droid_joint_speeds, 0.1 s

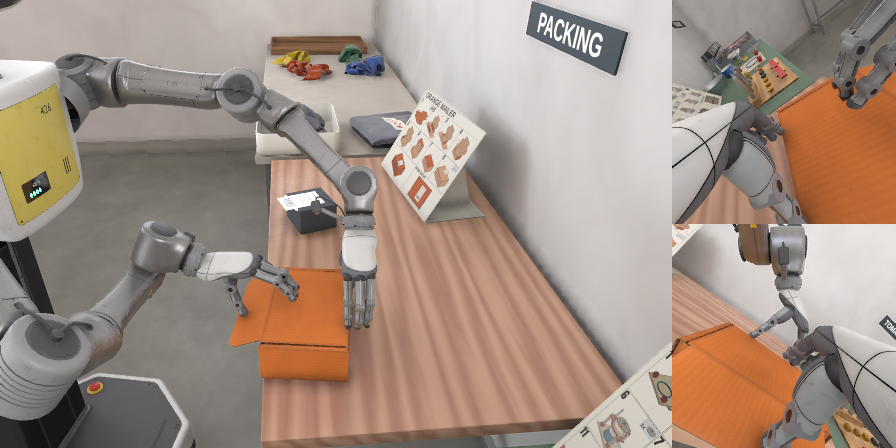R joints 54 45 -90 126 -13 -88 102, 581 -81 104, 48 3 -88, 88 5 48, 101, tips 10 -4 133, 25 113 135, 7 113 136, -12 113 132. L joints 92 19 -129 45 5 43 96, 745 -54 92, -3 -2 -100, -18 98 -1, 104, tips 9 12 133, 25 -113 135, 6 -113 135, -11 -113 131. Torso joints 719. Base. Camera 807 -876 756, -10 86 -51, 99 12 1

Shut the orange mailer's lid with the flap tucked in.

[-0.10, -0.08, -0.05, -0.27, -0.22, 0.13, 0.07, 0.01, 0.000, 0.000, 0.000, 0.000, 0.000, 0.000, 0.000, 0.000, 0.000, 0.000, 0.000, 0.000, 0.00, -0.01, 0.00, -0.02, 0.00, 0.01, 0.00, 0.00, 0.000, 0.000, 0.000, 0.000, 0.000, 0.000, 0.000, 0.000, 0.000, 0.000, 0.000, 0.000, -0.001, 0.000, 0.000, 0.00]
